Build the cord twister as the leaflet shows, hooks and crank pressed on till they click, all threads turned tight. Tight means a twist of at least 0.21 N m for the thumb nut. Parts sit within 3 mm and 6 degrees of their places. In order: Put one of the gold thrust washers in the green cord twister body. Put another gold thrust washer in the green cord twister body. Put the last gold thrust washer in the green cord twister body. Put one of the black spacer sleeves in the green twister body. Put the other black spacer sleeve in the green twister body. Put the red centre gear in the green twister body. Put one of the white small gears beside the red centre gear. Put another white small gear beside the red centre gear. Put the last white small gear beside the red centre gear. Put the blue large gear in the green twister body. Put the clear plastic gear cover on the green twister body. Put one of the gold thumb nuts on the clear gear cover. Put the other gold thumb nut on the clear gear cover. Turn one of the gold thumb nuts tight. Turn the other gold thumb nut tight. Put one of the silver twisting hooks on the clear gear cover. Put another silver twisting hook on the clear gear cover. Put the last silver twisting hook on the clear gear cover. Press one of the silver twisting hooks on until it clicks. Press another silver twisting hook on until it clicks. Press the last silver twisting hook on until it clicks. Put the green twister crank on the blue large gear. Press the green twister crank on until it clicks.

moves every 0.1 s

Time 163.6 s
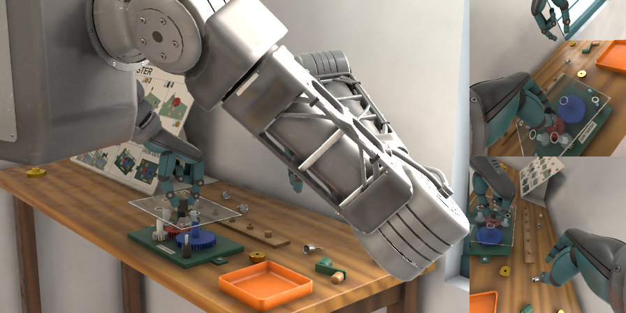C514 R526582540500600499490501599012t515528624i515566625m506543574r490540566e548562434 L476595559502600503406502466006t516469624i516441625m506455563r490457556e371524584

L500499500499498498500
hold
hold
hold
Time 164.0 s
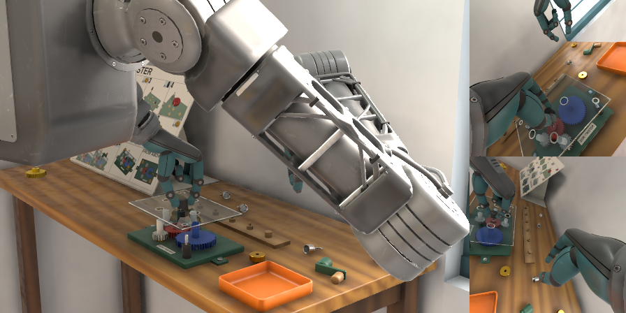C514 R526582540500600499490501599012t515528624i515566625m506543574r490540566e548562434 L476595559503600502407504465006t516469624i516441625m506455563r490457556e370525584

L500499501500498501500
L500499501500496502500
hold
hold
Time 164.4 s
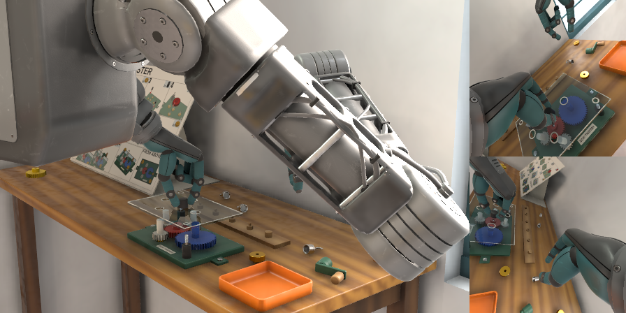C514 R526582540500600499490501599012t515528624i515566625m506543574r490540566e548562434 L476595560502600502408502461006t516469624i516441625m506455563r490457556e371525584

hold
L499504500
L499509500
L500510500
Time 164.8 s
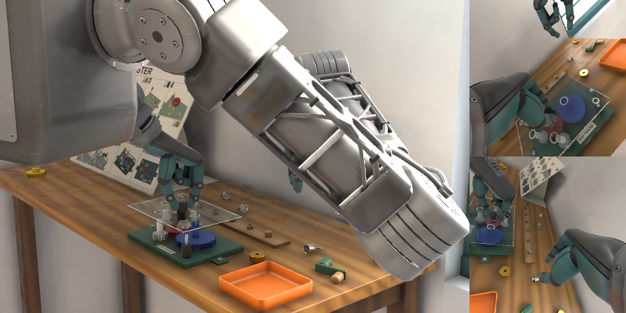C514 R526582540500600499490501599012t515528624i515566625m506543574r490540566e548562434 L476597560502600502408502461006t516469624i516441625m506455563r490457556e371526584

L500507500
L500506500e504500500
L500505500
L500503500
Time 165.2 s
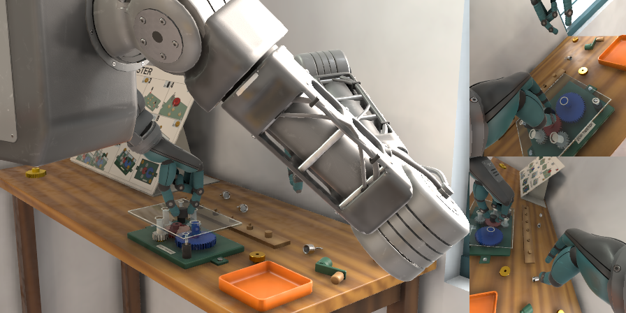C514 R526582540500600499490501599012t515528624i515566625m506543574r490540566e548562434 L476600560502600502408502461006t516469624i516441625m506455563r490457556e372527584

hold
L500500500
hold
hold
L500499500500499501500
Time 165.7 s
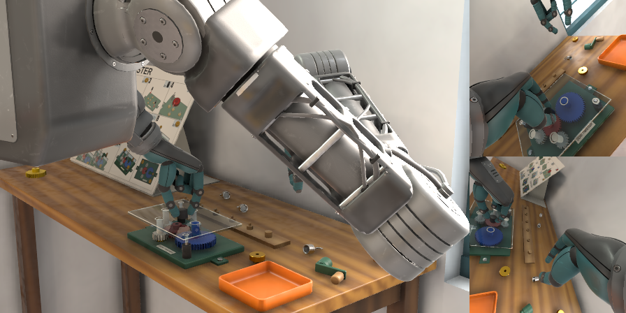C514 R526582540500600499490501599012t515528624i515566625m506543574r490540566e548562434 L476600560501600502408502461006t516469624i516441625m506455563r490457556e372527584

L500500500
L501503500
L500506501
L500507500
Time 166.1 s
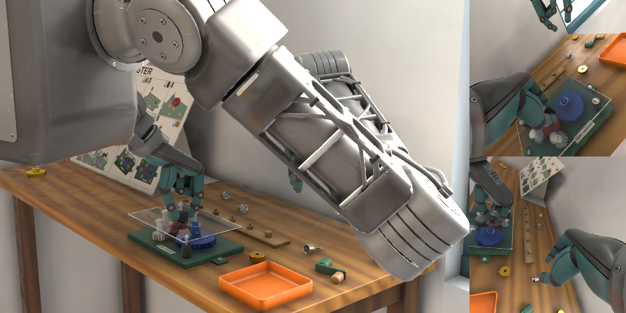C514 R526582540500600499490501599012t515528624i515566625m506543574r490540566e548562434 L476602560501600502408501461006t516469624i516441625m506455563r490457556e373528584

L500507500
hold
hold
hold
L500503499
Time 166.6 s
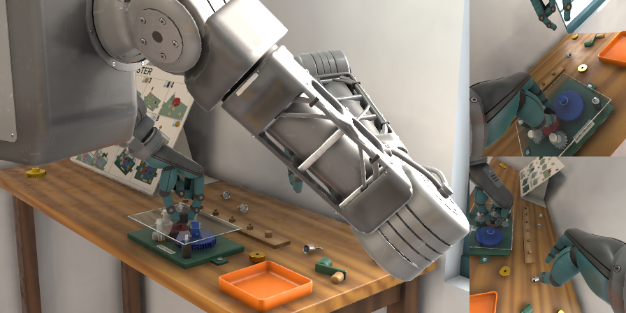C514 R526582540500600499490501599012t515528624i515566625m506543574r490540566e548562434 L476602560501600502408501461006t516469624i516441625m506455563r490457556e373528583

L501503499
L501502499
L501499499
hold
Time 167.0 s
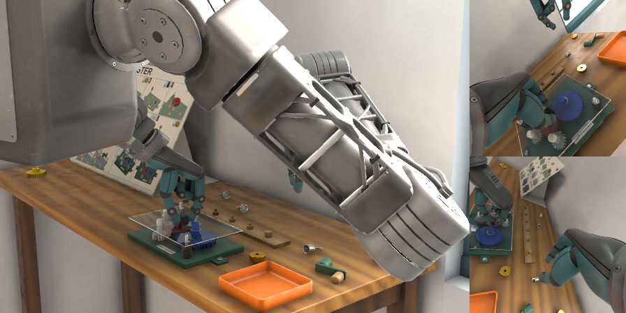C514 R526582540500600499490501599012t515528624i515566625m506543574r490540566e548563434 L477603559501600502408501461006t515469624i516441625m506455563r490457556e373529583

L500497500
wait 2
L500499500
Li501509497
L500500500
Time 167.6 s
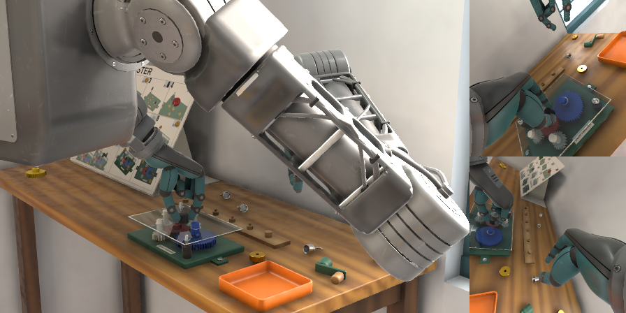C514 R526582540500600499490501599012t515528624i515566625m506543574r490540566e548562434 L477602559501600502408501460006t515469624i516441625m506455563r490457556e373528583

L499501501
L499502501
L499502500
hold
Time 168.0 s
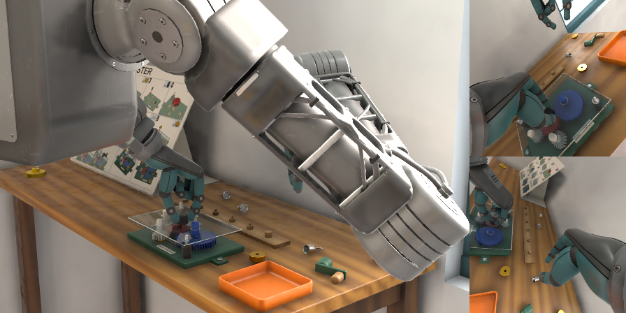C514 R526582540500600499490501599012t515528624i515566625m506543574r490540566e548562434 L476603560501600502408501460006t515469624i516441625m506455563r490457556e373529583

hold
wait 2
Rt500495501i500506501m499500504
Rt499483502i500519502m499505523
Rt500470501i505530501m498529544
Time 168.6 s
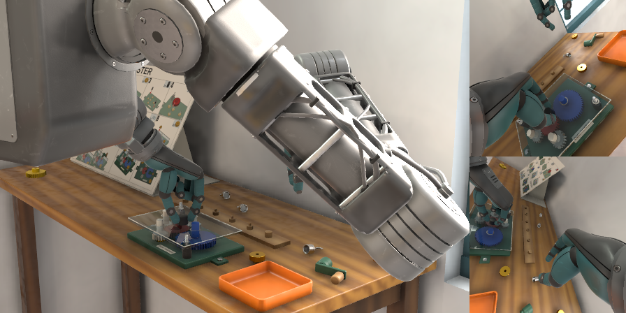C514 R526582540500600499490501599021t515522625i515574627m506543582r490540566e548562434 L476603559501600502408501461006t515469624i516441625m506455563r490457556e373529583

Rt500467498i506530498m497552544
Rt501476497i508520497m499549526
Rm503537506
Rm503518500
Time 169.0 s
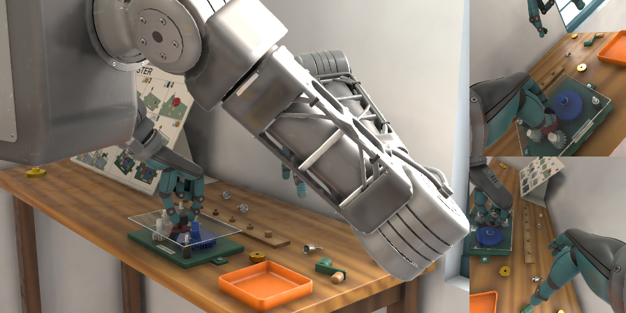C514 R526582540500600499490501599096t515489623i523605625m504598626r490540566e548562434 L476603559501600502408501461006t515469624i516441625m506455563r490457556e373529583

hold
L500500501t501492498i501507498
Lt500497499i500502499
L500500500t500501500i500499500
Lt500503500i500497500
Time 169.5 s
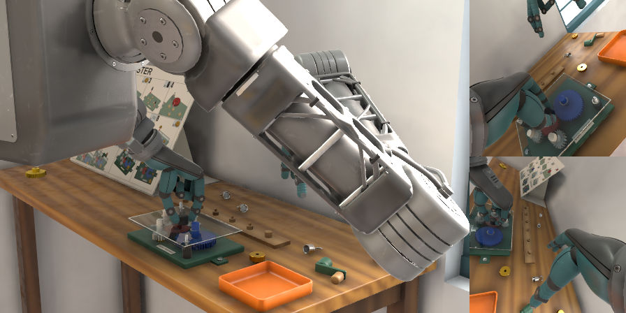C514 R526582540500600499490501599096t515488623i524605624m506607625r490540566e548562434 L476603560501600502408501461008t515470624i515439625m506455563r490457556e373529583

Lt500505500i500496500
Lt500506500i500492500m500501505r500502504
Lt500503500i500494500m500501504r500503506
Lm500501507r500502508
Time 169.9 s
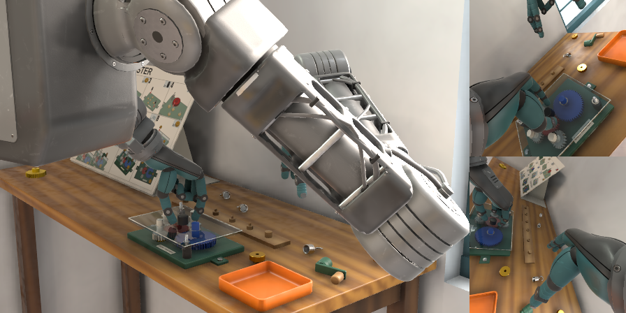C514 R526582540500600499490501599096t515488623i524605624m506607625r490540566e548562434 L476603559501600502408501461017t515475624i516432625m506456567r490460560e373529583

R501501500t500510501i500495501m500494500 L500499501m500500504
R507505499500497500500t500516501i500488501m500488500 L498489502m500500506r500500504
R515509498500494500500t500515501i500487501m500488500 L494479505m500501504
R519512497500492500500t499512500i500489500m500488500 L484477517500501500500m500500503
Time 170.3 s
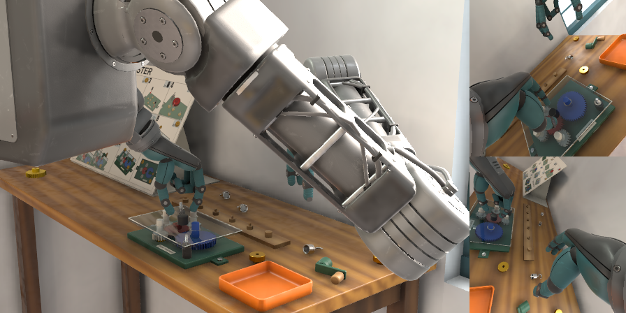C514 R530585540500600499484501599075t516504624i524592626m506594625r490540566e548562432 L475598561501600502408502461016t515475624i516431625m506457573r490460565e371527584

R519513496500492500500t499513500i500490500m500488500 L473482530500502500500i499500500e463475496
R518513497500492500500t500513500i500490500m500488500 L465486537500503501500
R518513497500492500500t500511500i500490500m500488500 L463486539499503501500m500500501
R519513497500492500500t500503500i500490500m500489500 L463486539499503500500
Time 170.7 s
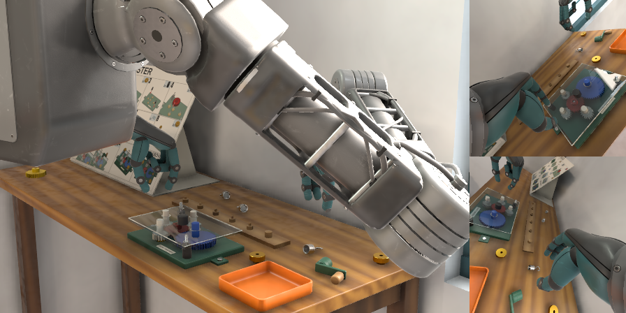C514 R538590538500600499473501596046t515518625i524580626m506579625r490540566e550559429 L461592576500600501407501464016t515475624i515431625m506457574r490460566e354517581

R519513496500492500500t500502500i500495500m500495500 L463486540499503500500
R519513497500491500500t500499500m500499500 L462487539500503501500
R519512497500491500500t501507499i500496499m500497499r500500499 L463487539500503501500
R519512497500492500500t500502500i500498500m500498500r500500501 L464487539500503500500
